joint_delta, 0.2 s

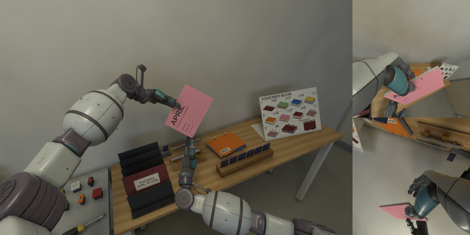R joints 36 25 -45 96 -82 -75 -75, 716 -235 278, 34 -36 87, 83 -32 -46, 41, tips 21 27 153, 34 88 155, 9 88 154. L joints 99 12 -73 62 108 -62 55, 813 -221 443, -52 -71 -48, -83 30 46, 3, tips 21 -45 153, 33 -68 155, 9 -69 153. Torso joints 534. Base. Camera 187 51 822, 77 -32 -55, -45 -89 -10

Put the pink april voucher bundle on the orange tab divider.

R500500500500500500499501t500499500i500500500 L498499502497503499498497t504470487i497515494m499512494 B500500500
